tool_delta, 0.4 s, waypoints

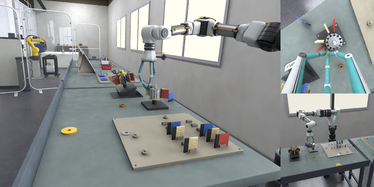R 49 235 1046, -1 100 0, -67 0 -74, 0, tips 0 -10 198, 5 3 198, -3 3 198. Base. Camera 1179, 1 25 97, 100 -4 0

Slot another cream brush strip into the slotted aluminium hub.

R500500500500500500501t500499500i501500500m499500500 B500500500
